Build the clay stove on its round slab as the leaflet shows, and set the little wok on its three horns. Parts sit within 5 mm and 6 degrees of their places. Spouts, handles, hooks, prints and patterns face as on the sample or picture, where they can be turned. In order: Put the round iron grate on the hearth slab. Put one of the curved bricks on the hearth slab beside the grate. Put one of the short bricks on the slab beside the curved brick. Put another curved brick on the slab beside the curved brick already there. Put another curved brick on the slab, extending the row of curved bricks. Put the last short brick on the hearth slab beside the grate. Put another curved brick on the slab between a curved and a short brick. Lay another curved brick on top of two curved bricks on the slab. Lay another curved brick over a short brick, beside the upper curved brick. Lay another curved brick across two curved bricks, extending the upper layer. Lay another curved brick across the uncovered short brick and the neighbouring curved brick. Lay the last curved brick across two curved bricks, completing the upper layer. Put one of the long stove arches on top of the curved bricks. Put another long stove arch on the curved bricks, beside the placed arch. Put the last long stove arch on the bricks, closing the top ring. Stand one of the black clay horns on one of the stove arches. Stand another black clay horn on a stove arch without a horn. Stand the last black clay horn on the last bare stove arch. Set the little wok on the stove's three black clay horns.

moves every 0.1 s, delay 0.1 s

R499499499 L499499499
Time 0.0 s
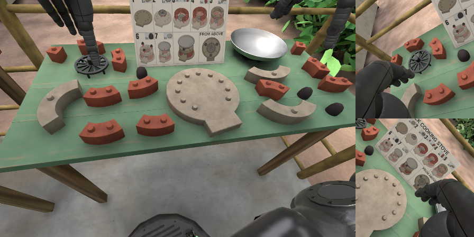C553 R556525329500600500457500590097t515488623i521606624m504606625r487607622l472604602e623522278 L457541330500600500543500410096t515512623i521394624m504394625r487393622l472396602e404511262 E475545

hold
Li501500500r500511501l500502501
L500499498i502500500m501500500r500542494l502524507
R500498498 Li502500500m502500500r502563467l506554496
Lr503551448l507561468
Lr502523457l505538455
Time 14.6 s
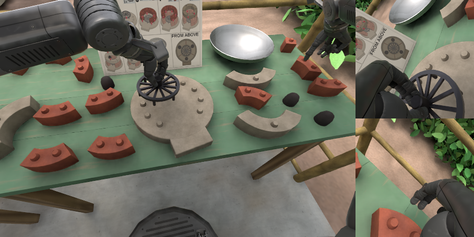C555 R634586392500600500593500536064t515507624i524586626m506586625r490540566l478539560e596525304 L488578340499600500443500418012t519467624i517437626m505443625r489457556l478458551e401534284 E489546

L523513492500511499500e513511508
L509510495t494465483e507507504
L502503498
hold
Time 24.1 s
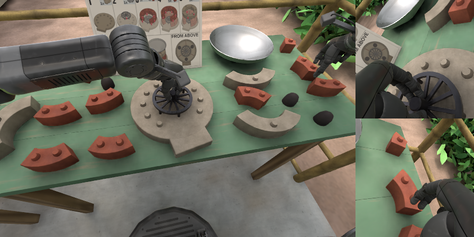C555 R624584370501600501552499585064t515507624i524586626m506586625r490540566l478539560e626523269 L496588339502600502445502417015t515470624i525440625m507440625r490457556l478458551e407541289 E489546

R481494462499467501500e513597472
R481494460499466501500e501588480
R483494458499466500500e494566485
R483494458499466499500
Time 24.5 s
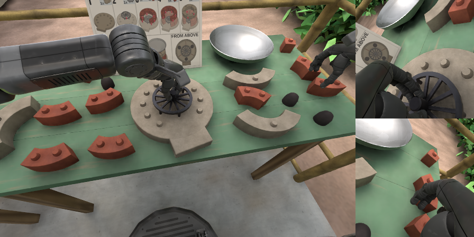C555 R616581354500600501505499600064t515507624i524586626m506586625r490540566l478539560e631556257 L496588339502600501445502417016t516470624i523440625m507440625r490457556l478458551e407541289 E489546

R483494458499465500500
R483494458498465500500e496520489
R483494458498465500500e498512489
R483493459498466500500
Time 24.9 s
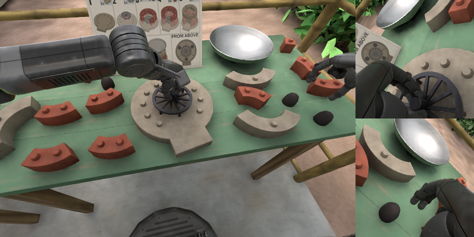C555 R610580339501600501460499592064t515507624i524586626m506586625r490540566l478539560e629572252 L496588339502600502445502417016t516470624i523440625m507440625r490457556l478458551e407541289 E489546

R484494462498469501500
R486495466499472501500
R489496473499478500500
R491496479499483500500
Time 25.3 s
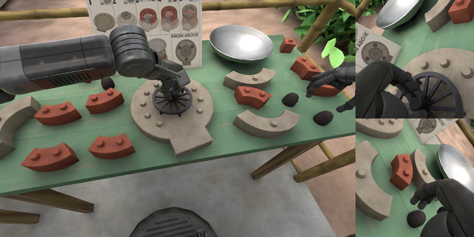C555 R603578325501600501426499568064t515507624i524586626m506586625r490540566l478539560e628576250 L496588339502600502445502417016t516470624i523440625m507440625r490457556l478458551e407541289 E489546

R495497487498490500500
R497498493
hold
hold
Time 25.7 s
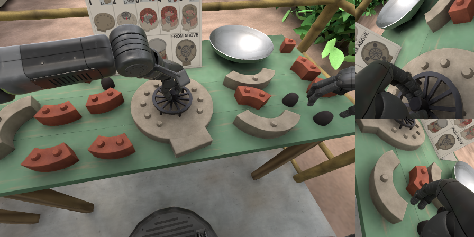C555 R601577319501600501416500555064t515507624i524586626m506586625r490540566l478539560e628576249 L496588339502600501445502417016t516470624i523440625m507440625r490457556l478458551e407541289 E489546

R500498499500500500500
R498498500500498500500 L499501499t501490497i499506498m499504498
R495499504500492500500 Lt500498500i500501500m500501500
R489500508500485500500 Lt500501500i500499500m500499500
R484500513500477500500 L499500499t500501500i500498500m501498500
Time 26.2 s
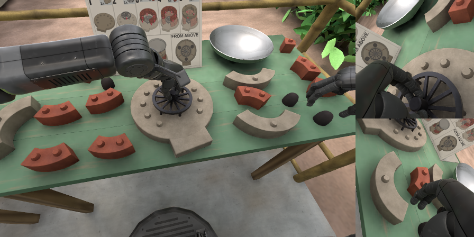C555 R601577320500600500414500552064t515507624i524586626m506586625r490540566l478539560e628575250 L496589339502600502445503417017t516471624i524439625m506440625r490457556l478458551e407541289 E489546

R480500516500471500500 Lt500502500i500498500m500498500
R479500518500469500500 L499498499t500502500i500497500m500497500
R479500517500469500500 L499494499t500507500i500491500m500490500r500502502l500501502
R481500516501471501500e498401520 L499485499t500509500i500489500m500488500r500501504l501502503
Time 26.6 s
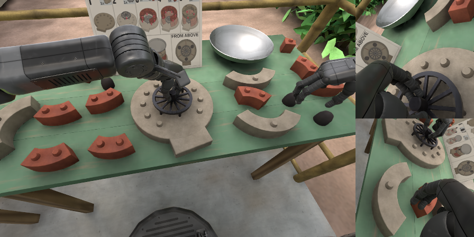C555 R594578326501600500402501519064t515507624i524586626m506586625r490540566l478539560e631560256 L496589339502600501445502416022t516473624i524437626m506437625r490457556l478458551e407541289 E489546

R483500515501472501500e485409529 L499476498t499500500i500497500m500497500r500503505l501502506
R479501517501470501500 L485471496500496500500t499502500i500497500m500497500r500501506
R477501519501468500500 L465471494500490500500t499506500i500493500m500493500
R476501520501466500500 L445478491499484500500t500513500i500486500m500487500r500499503l500500502e462487476
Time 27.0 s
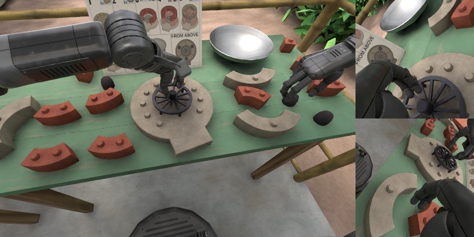C555 R587578332500600500402500480065t515507624i524586626m506586625r490540566l478539560e627526267 L495582338502600502446502416034t515478624i524429626m507429625r490460561l479461556e406537288 E489546

R475502519500466500500 L435486489499482500500t500513500i500487500m500487500r500500502l500500502e457491470
R476503519500466501500 L430494488499481500500t500508500r500500502e457495466
R477504519500466501500 L430497488500481501500e459499464
R479506517500468500500 L431500488499481501500e461502462
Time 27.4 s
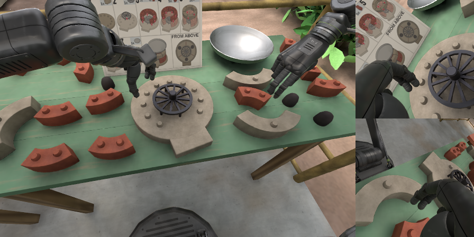C555 R578580340500600500420500439065t515507624i524586626m506586625r490540566l478539560e613516286 L472576335502600501466502406062t515492624i524415626m507414625r490460565l478461559e391534277 E489546

R481508515501472500500 L431501488499480501500e465503461
R486510511501479500500 L431503488499480501500e467505459
R491511508500485500500 L432504488500481501500e471505458
R495509504500492500500 L432507487499481501500
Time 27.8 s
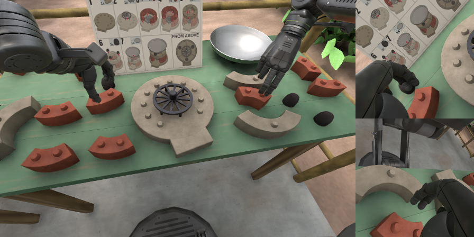C555 R571582346500600500446500416065t515507624i524586626m506586625r490540566l478539560e600516299 L449576331501600501489501401064t515493624i524414626m507413625r490459566l478461559e377535262 E489546

R497505501500496500500 L432508488499481500500
L438511489499483500500
L446513491499485500500
L460516493500489501500
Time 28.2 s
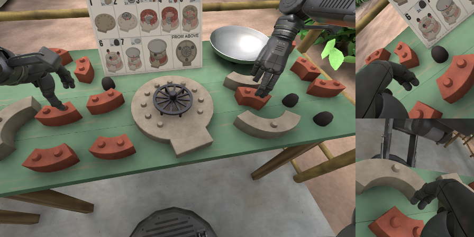C555 R570586348499600500455499410065t515507624i524586626m506586625r490540566l478539560e597518302 L423580327501600500514500401064t515493624i524414626m507413625r490459566l478461559e368539245 E489546

L475518495500492501500
L488513497
L496506499
hold
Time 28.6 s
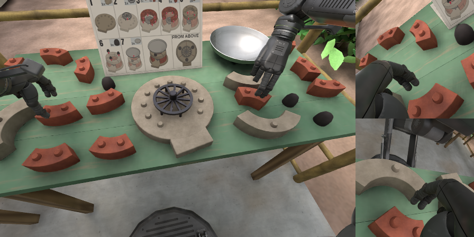C555 R570586348500600500455499410065t515507624i524586626m506586625r490540566l478539560e597518302 L409587324500600500528500404064t515493624i524414626m507413625r490459566l478461559e365542239 E489546

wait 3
R501499499
L501498499
hold
R501499499
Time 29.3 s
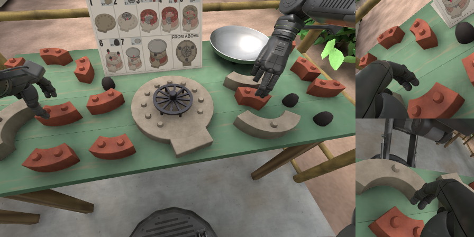C555 R570586348500600500455500411065t515507624i524586626m506586625r490540566l478539560e597518302 L408587325500600500528500404064t515493624i524414626m507413625r490459566l478461559e365542239 E489546

hold
hold
R500506499501501499500
R499513499t500503500i500498500m500497500
R500520498t500505500i500496500m500495500
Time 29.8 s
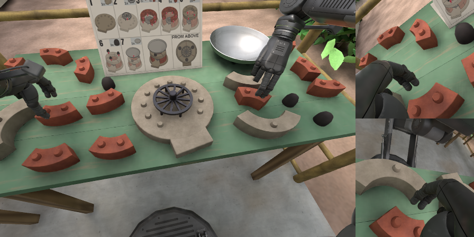C555 R570587348500600500455500411065t515507624i524586626m506586625r490540566l478539560e597518302 L409587325500600500528500404064t515493624i524414626m507413625r490459566l478461559e365542239 E489546

R500520499t500505500i500496500m500495500
R500518499t500504500i500495500m500495500
R500513499t500504500i500495500m500495500
R500507499t500504500i500495500m500495500
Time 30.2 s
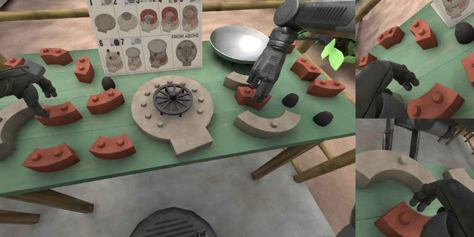C555 R570595348501600500455500411055t515512624i524582626m506581625r490540566l478539560e597521303 L409587325500600500528500404064t515493624i524414626m507413625r490459566l478461559e365542239 E489546

R500502499t500504500i500500499m500495500
Rt500504500i500501500m500495500
Rt500501500i500499500m500499500
Rt501512498i499492499m500494498r500500498l501500499
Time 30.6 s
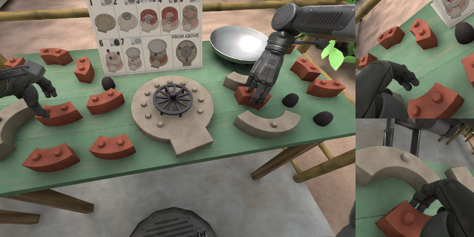C555 R570597348501600500455501411048t515516625i524579625m506576626r490540566l478539560e597522303 L409587325500600500528500404064t515493624i524414626m507413625r490459566l478461559e365542239 E489546

Rt502525494i499486498m500489496r500500497l501500497
Rt502533491i499483497m500485495
Rt502531491r500500497l501500497
R500498499t502532491i498482497m499483495r500500497l501500497
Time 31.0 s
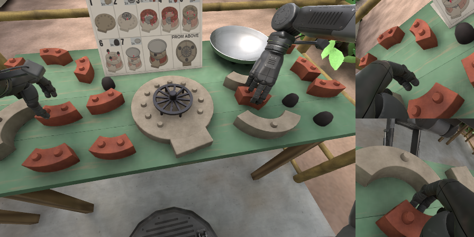C555 R570597348500600500455501411043t516518624i524577625m506575625r490540564l479539557e597522303 L409587324500600500528500404064t515493624i524414626m507413625r490459566l478461559e365542239 E489546

R500496499r500500497
R500486499r500500497l500500498
R499473499r500500497l500500498
R497456499500502500500
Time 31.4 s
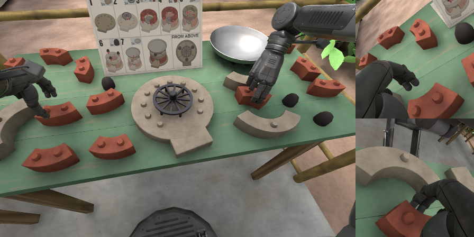C555 R570596348501600500455500411043t515518624i523576625m506574625r490540560l479539554e597521303 L409587324500600500528500404064t515493624i524414626m507413625r490459566l478461559e365542239 E489546

R492445498500504500500
R479444498500510500500r499501498l500501499e500483491
R463451497500517500500e501489494 Le500497501
R448464496500524500500e501495497
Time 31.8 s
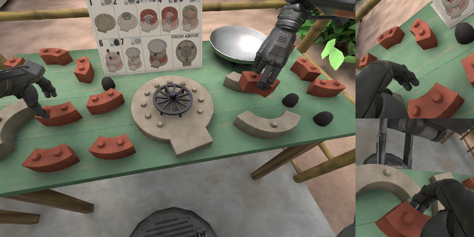C555 R567577348501600501449501414043t515518624i523576625m506574625r490540558l479539553e597515300 L409587324500600500528500404064t515493624i524414626m507413625r490459566l478461559e365542239 E489546

R441475496500527501500r500501499l500501499e503501498
R436485496500530501500e502504500
R435493496500531501500e499504503
R437504496501530501500r500502499l500501499e497503504
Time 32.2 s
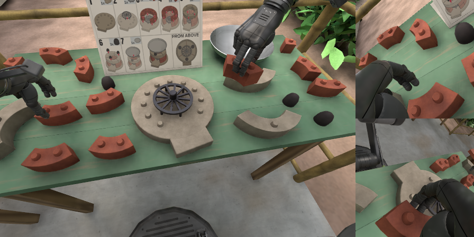C555 R545567346501600500424501436043t515518624i523576625m506574625r490541557l478541551e598514299 L409586324500600500528500404064t515493624i524414626m507413625r490459566l478461559e365541238 E489546

R442515496501527501500e494503506
R456528497501521501500
R471534498500514501500
R487535499
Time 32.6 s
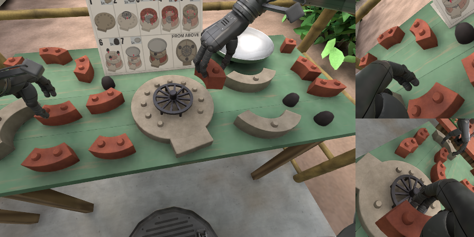C555 R523571345501600500406501466043t515518624i523576625m506574625r490543556l478542550e596514301 L409586324500600500528500404064t515493624i524414626m507413625r490459566l478461559e366541238 E489546

R495527500501503501500
R500515500
R500505499
hold
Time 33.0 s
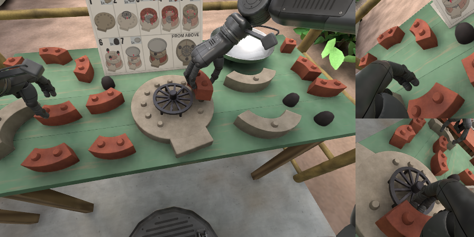C555 R520582345500600500404500472043t515518624i523576625m506574625r490543556l478542550e596518302 L409586324500600500528500404064t515493624i524414626m507413625r490459566l478461559e365541238 E489546

R500498499500500500500
hold
hold
R501505498501500500500
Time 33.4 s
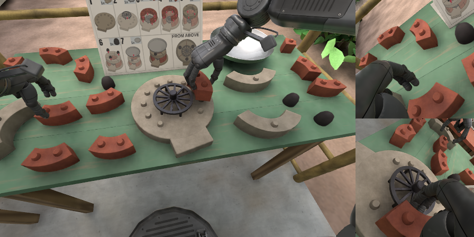C555 R520583345500600500404500473043t515518624i523576625m506574625r490543556l478542550e596518303 L409586324500600500528500404064t515493624i524414626m507413625r490459566l478461559e365541238 E489546

R501512498502499501500
R501515498
R500511499
R500505499
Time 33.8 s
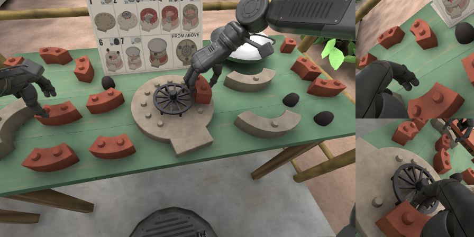C555 R520587345500600502404500472043t515518624i523576625m506574625r490543556l478542550e596520303 L409586324500600500528500404064t515493624i524414626m507413625r490459566l478461559e365541238 E489546

hold
hold
hold
Rt501525494i500487498m500488497
Rt500509499i500496500m500496499
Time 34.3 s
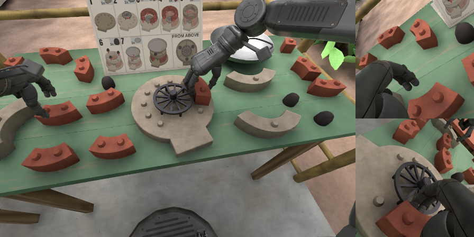C555 R520588345499600502404500472043t515518624i523576625m506574625r490543556l478542550e596521303 L409586324500600500528500404064t515493624i524414626m507413625r490459566l478461559e366541239 E489546

Rt500499500i500501500m500501500
R501499499t500499500i499501500
Rt500499500i500502500m500501500
R501495500t501498500i500502500m500502500
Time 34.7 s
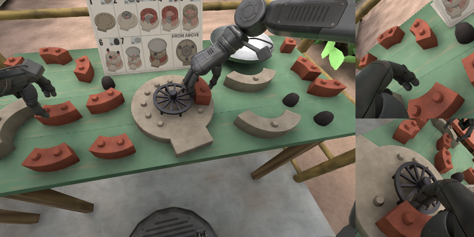C555 R520588345499600502404500472047t514516624i523578626m506576626r490543556l478542550e596521303 L409586324500600500528500404064t515493624i524414626m507413625r490459566l478461559e366541239 E489546

R501485500t501494500i500506500m500506500r500499501l500499501
R502473499500501500500t501496500i500504500m500504500r500499502
R512461494500505500500t500493500i500508500m500508500r500498506l501498505
R526455490500510500500t500490500i500511500m500511500r500499504l501499504
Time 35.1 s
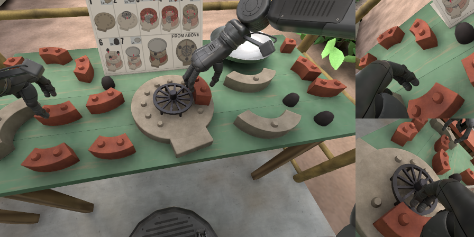C555 R520584345499600502404500472056t515511625i523583626m506581626r490542557l478541551e597519302 L409586324500600500528500404064t515493624i524414626m507413625r490459566l478461559e365541238 E489546

R542455485500516500500t500486500i500515500m500515500r500499503l500500504
R551461482499520500500t500490500i500509500r500500502l500500504
R556466480499522499500l501499504
R557468480499523499500r500500502
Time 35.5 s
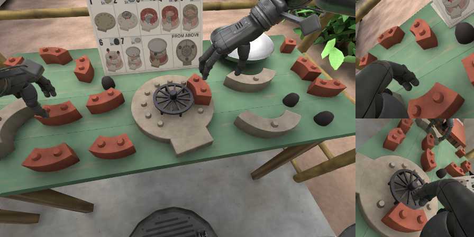C555 R533568341500600502400500490084t515498625i523598626m506595626r490541561l478540556e610514289 L409586324500600500528500404064t515493624i524414626m507413625r490459566l478461559e365541238 E489546

R557468479499523499500r500500502
R557468479499523500500r500500502l500500501
R557468479500523500500r500500502
R557468480500523499500
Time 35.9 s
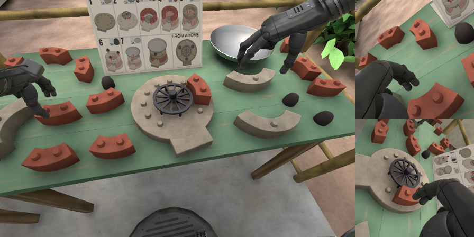C555 R555556333500600501402500520086t515497625i523597626m506597626r490541564l479539559e625521270 L409586324500600500528500404064t515493624i524414626m507413625r490459566l478461559e365541239 E489546

R558468480499523499500r500499501
R558468480499523499500
R557468480499522499500r500500501
R556468480499522499500
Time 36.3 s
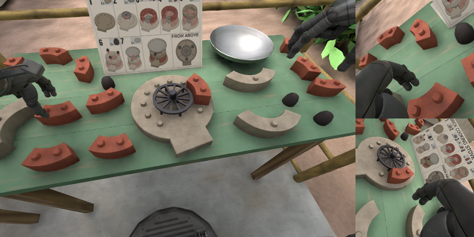C555 R577544326500600501413499549086t515497625i523597626m506597626r490540566l479539560e632536260 L409586325500600500528500404064t515493624i524414626m507413625r490459566l478461559e365541239 E489546

R550471481499520499500
R543475484499518499500
R534480488499514499500
R525485491499510499500
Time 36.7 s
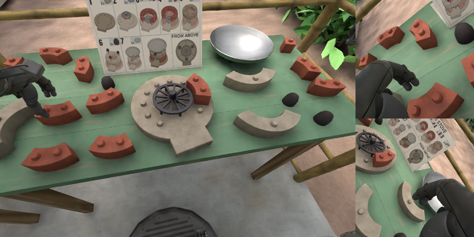C555 R596534319499600500429500570086t515497625i523597626m506597626r490540566l479539560e633543257 L408586325500600500528500404064t515493624i524414626m507413625r490459566l478461559e365541239 E489546

R513491495500505499500
R505495497
hold
hold
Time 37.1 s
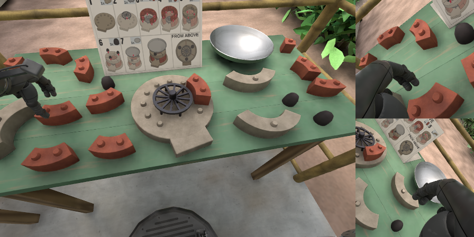C555 R603530317500600500436500577086t515497625i523597626m506597626r490540566l479539560e633543257 L408586325500600500528500404064t515493624i524414626m507413625r490459566l478461559e365541239 E489546

hold
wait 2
R498499500
hold
hold
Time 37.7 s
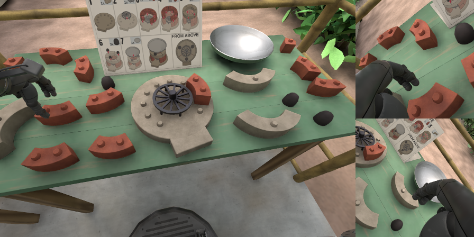C555 R603530317500600500436500577086t515497625i523597626m506597626r490540566l479539560e633543257 L408586325500600500528500404064t515493624i524414626m507413625r490459566l478461559e365541239 E489546

hold
R500498499 L500498499
R500493498e500494498 L500493499e501503500
R500485497e501485496 L500484499e502503499
R499475496501500500500e501474493 L499475499501500500500e504501499
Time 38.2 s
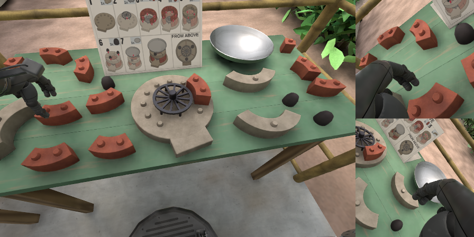C555 R603530317500600500436500577086t515497625i523597626m506597626r490540566l479539560e633542257 L409586324500600500528500404064t515493624i524414626m507413625r490459566l478461559e365541239 E489546

R499469497e502467491 L499470498e505497500
R499471498e501466490 L499472498e505495500
R499476500e501470491 L499476499e505493500
R499480500e501474492 L500481500e505492500
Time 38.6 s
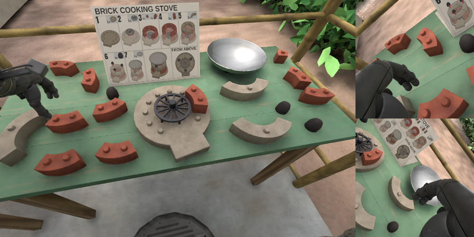C553 R602529322500600500436500577086t515497625i523597626m506597626r490540566l479539560e632540260 L407585329500600501528501404064t515493624i524414626m507413625r490459566l478461559e366550244 E489546

R499482501e501476493 L500482501e505492500
R499482501e501475492 L500483500e506494500
R499481501e501474492 L499483500e507496500
R499486501500500500500e501479494 L499488500499500500500e508499500
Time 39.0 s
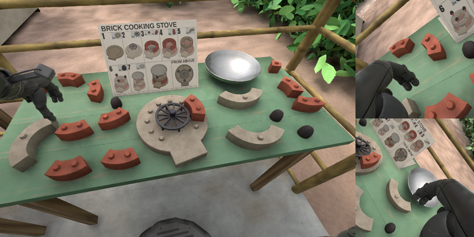C551 R601530326500600500436500576086t515497625i523597626m506597626r490540566l479539560e632538260 L407586333500600501528501404064t515493624i524414626m507413625r490459566l478461559e367555247 E489546

Re501489497 L499496500e506506501
Le504507502
hold
R499498500500500500500
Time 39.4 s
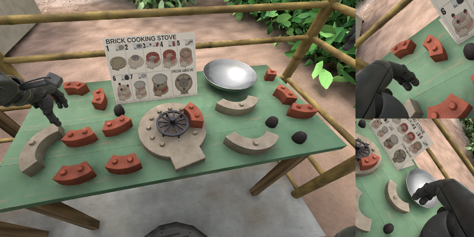C549 R600534330500600500435500576086t515497625i523597626m506597626r490540566l479539560e632541262 L406591336500600499528499404064t515493624i524414626m507413625r490459566l478461559e368564251 E489546

hold
hold
B500501496
B499503486
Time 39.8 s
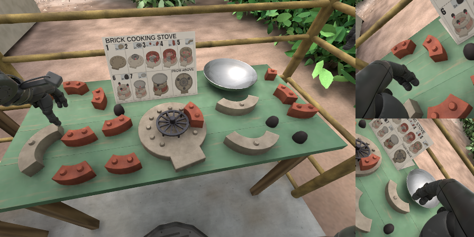C549 R600534329500600500435500576086t515497625i523597626m506597626r490540566l479539560e632540261 L406590336500600500528500404064t515493624i524414626m507413625r490459566l478461559e369564251 E489546

B497506473
B496510460
B496513449
B495515439
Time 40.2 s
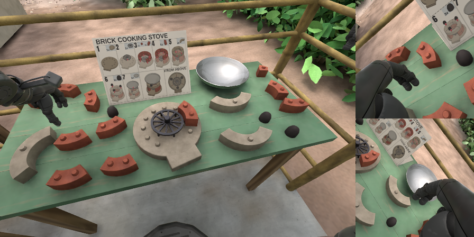C550 R600534329500600500435500576086t515497625i523597626m506597626r490540566l479539560e631540258 L406590336500600500528500404064t515493624i524414626m507413625r490459566l478461559e368564252 E489546

B494517431
B494518425
B494519420
B494520418
